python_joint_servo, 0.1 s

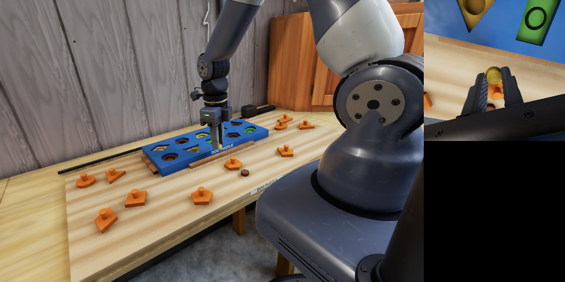R joints -10 36 106 0 38 -20, 429 68 85, 0 0 -100, 51 -86 0, 21. Torso joints 474. Base. Camera -75 392 372, 78 -47 -42, -54 -84 -6
arm.servo_j([-0.181, 0.628, 1.844, 0.001, 0.671, -0.355])
arm.gripper.move(0.021)
torso.move(0.474)
base.move(0.000, 0.000, 0.000)

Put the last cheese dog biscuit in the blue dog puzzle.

arm.servo_j([-0.219, 0.712, 1.684, 0.004, 0.743, -0.320])
arm.gripper.move(0.020)
